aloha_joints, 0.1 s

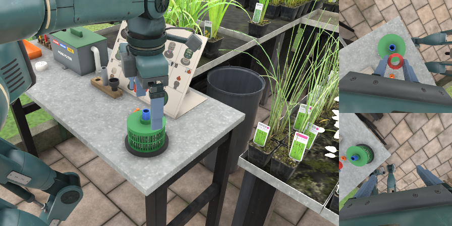R joints -20 136 32 108 -48 81 -144, 397 -273 1077, 0 0 -100, 0 -100 0, 110. L joints 110 22 -105 93 -57 66 138, 442 -12 972, -10 -35 -93, -96 27 0, 40. Torso joints 333. Base. Camera 275 -745 1409, 27 77 -58, 95 -32 2
[1.916, 0.382, -1.841, 1.618, -1.002, 1.146, 2.400, 0.36, -0.357, 2.374, 0.567, 1.883, -0.841, 1.416, -2.513, 1.00, 0.333, 0.000, 0.000, 0.000]

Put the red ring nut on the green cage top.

[1.876, 0.294, -1.853, 1.561, -1.027, 1.099, 2.425, 0.32, -0.357, 2.374, 0.567, 1.882, -0.841, 1.416, -2.513, 1.00, 0.333, 0.000, 0.000, 0.000]
